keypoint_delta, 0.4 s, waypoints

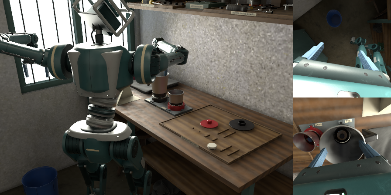R 66 584 1840, 1 100 -1, -67 1 74, 101. L -644 494 1608, -1 100 -1, 100 0 -7, 110. Base. Camera 779, -1 38 93, 100 3 0

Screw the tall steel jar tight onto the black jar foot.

R500502500490501488507499515 L500500500 B500500500
